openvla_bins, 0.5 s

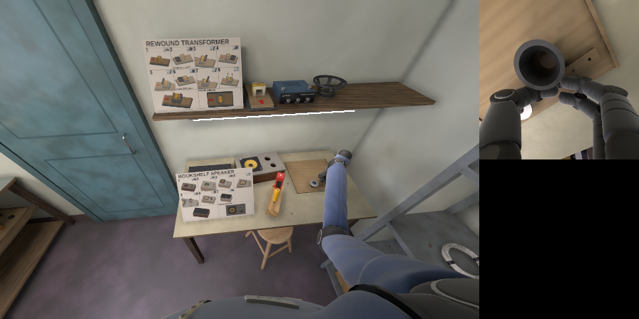R 596 167 1154, 0 70 71, 83 39 -39, 1, tips 0 -13 158, 15 12 160, -15 10 160. Base. Head -5 45. Camera 1751, 0 -70 -71

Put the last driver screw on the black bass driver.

114 125 106 128 128 128 1 128 128 128 128 128 128 128 128 128 128 128 128 128 128
